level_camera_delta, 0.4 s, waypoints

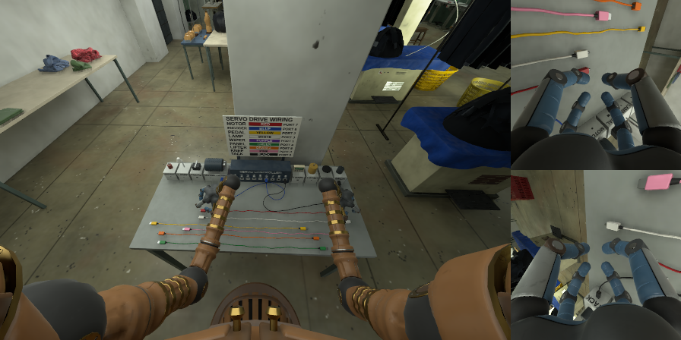R 517 883 460, 65 76 0, -53 45 72, 39, tips 0 -30 179, 30 0 179, 0 29 179, -29 0 179. L -292 885 489, -64 77 4, -58 -45 -68, 39, tips 0 29 179, 29 0 179, 0 -29 179, -29 0 179. Base. Head 0 50. Camera 973, 0 77 64, 100 0 0

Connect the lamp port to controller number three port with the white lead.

R511533457499500500499t500500500i500500500m500500500r500500501 L479533456499497501501t500500501i500500500m500500500r500500500 B500500500
